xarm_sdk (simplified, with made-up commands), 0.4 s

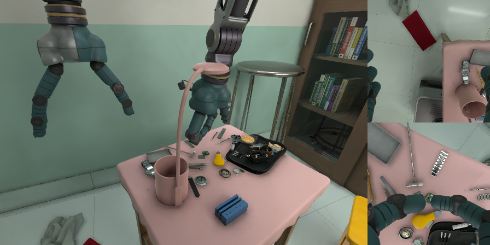R 759 -124 68, 16 7 -98, 60 -80 4, 8, tips 0 -20 207, 37 158 212, 0 16 210, -37 161 210. L 796 233 206, -2 3 -100, 15 -99 -3, 202, tips 0 120 232, 37 -117 234, 0 -117 234, -37 -117 234. Camera 224 159 444, 82 -33 -46, -37 -93 1
right.set_servo_cartesian([759.0, -124.4, 67.5, 177.4, -9.9, 37.1])
right.set_gripper_position(33)
right.move_thumb(0.0, -20.4, 207.2)
right.move_index(36.8, 158.2, 212.0)
right.move_middle(0.0, 15.8, 209.7)
right.move_ring(-36.8, 160.9, 209.7)
left.set_servo_cartesian([795.8, 233.2, 205.9, -178.2, 0.9, 8.5])
left.set_gripper_position(850)
left.move_thumb(0.0, 119.5, 231.8)
left.move_index(36.8, -116.9, 234.5)
left.move_middle(0.0, -116.9, 234.5)
left.move_ring(-36.8, -116.9, 234.5)

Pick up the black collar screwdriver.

right.set_servo_cartesian([728.4, -132.7, 75.7, 178.2, -15.0, 51.8])
right.set_gripper_position(38)
right.move_thumb(0.0, -20.4, 207.6)
right.move_index(36.9, 165.3, 205.2)
right.move_middle(0.0, 17.3, 210.4)
right.move_ring(-36.9, 164.1, 206.1)
left.set_servo_cartesian([804.9, 167.1, 160.8, -177.7, -0.2, 8.6])
left.move_thumb(0.0, 119.6, 231.8)
